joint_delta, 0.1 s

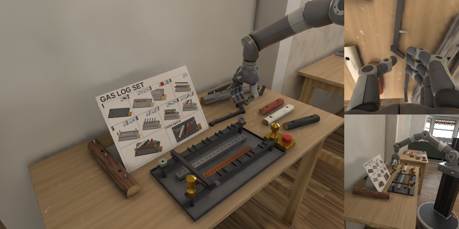R joints 76 58 19 67 -36 63 -23, 357 -645 62, 4 -5 -100, 65 -76 6, 23, tips 0 -24 176, 30 22 178, 0 22 178, -30 22 178. Torso joints 755. Base. Camera 593 400 644, 9 -84 -54, -100 -8 -6

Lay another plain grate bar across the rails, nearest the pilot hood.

R519557489379492571412501t500501500i500500500m500500500r500500500
